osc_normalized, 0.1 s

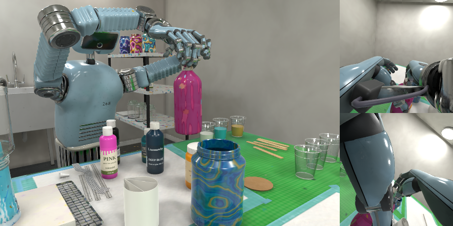R 599 57 351, 18 -1 -98, 98 -7 18, 27, tips 15 71 126, 26 116 128, 7 113 128, -11 107 122, -28 111 106. L 547 111 387, 27 -71 -65, -95 -30 -7, 108, tips 16 -22 127, 25 -155 127, 6 -155 127, -11 -156 122, -28 -156 103. Camera 1138 -551 354, -69 69 -19, 71 71 0

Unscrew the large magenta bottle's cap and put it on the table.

[0.034, -0.088, 0.069, 0.000, -0.004, -0.020, 0.77, 0.000, 0.000, 0.000, 0.000, 0.000, 0.000, 0.000, 0.000, 0.000, 0.000, 0.000, 0.000, 0.000, 0.000, 0.000, -0.014, -0.059, -0.012, -0.049, -0.003, 0.015, -1.00, 0.000, 0.000, 0.000, 0.000, 0.000, 0.000, 0.000, 0.000, 0.000, 0.000, 0.000, 0.000, 0.000, 0.000, 0.000]
